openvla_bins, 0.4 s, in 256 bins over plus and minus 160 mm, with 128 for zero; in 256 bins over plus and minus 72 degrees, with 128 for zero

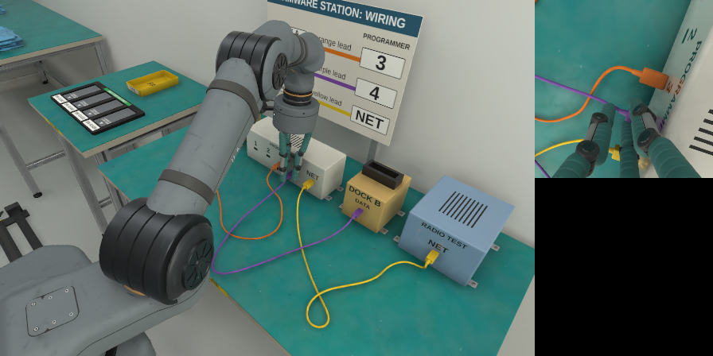R 52 -11 885, -7 81 58, -27 -57 77, 20. Base. Camera 611, 0 -77 -64

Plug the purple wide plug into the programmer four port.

129 128 128 128 128 128 61 128 128 128
